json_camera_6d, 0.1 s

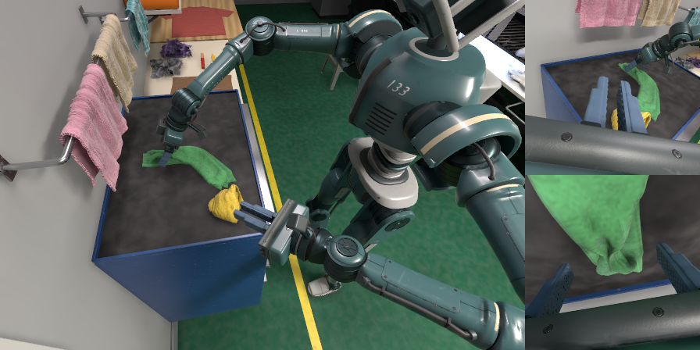R -324 -79 867, -53 60 61, 18 77 -61, 98. L -39 73 535, -85 -32 42, 52 -66 54, 13. Base. Camera 1639, 4 -62 -79
{"right": {"position": [-0.324, -0.079, 0.867], "rotation": [0.830, 0.210, 0.516, 0.180, 0.775, -0.606], "gripper": 0.098}, "left": {"position": [-0.039, 0.073, 0.535], "rotation": [-0.107, -0.676, -0.729, 0.522, -0.663, 0.537], "gripper": 0.013}, "base": [0.000, 0.000, 0.000]}

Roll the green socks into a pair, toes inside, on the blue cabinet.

{"right": {"position": [-0.325, -0.079, 0.867], "rotation": [0.831, 0.210, 0.516, 0.180, 0.775, -0.606], "gripper": 0.098}, "left": {"position": [-0.039, 0.074, 0.535], "rotation": [-0.107, -0.676, -0.729, 0.522, -0.663, 0.537], "gripper": 0.013}, "base": [0.000, 0.000, 0.000]}
